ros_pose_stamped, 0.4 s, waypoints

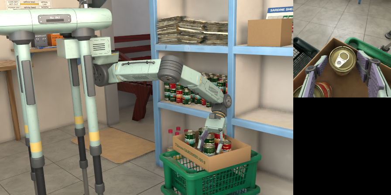R 557 -361 435, -59 -40 -71, -56 83 0, 69. Base. Camera -229 -1435 984, 41 88 -23, 90 -43 -5
pose: {position: {x: 0.5571, y: -0.3606, z: 0.4351}, orientation: {x: 0.270, y: -0.883, z: 0.113, w: 0.366}}
gripper: {position: 0.0695}
base: {forward: 0.0000, left: 0.0000, turn_left: 0.000}

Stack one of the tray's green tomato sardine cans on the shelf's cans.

pose: {position: {x: 0.5572, y: -0.3603, z: 0.4352}, orientation: {x: 0.270, y: -0.884, z: 0.113, w: 0.365}}
gripper: {position: 0.0432}
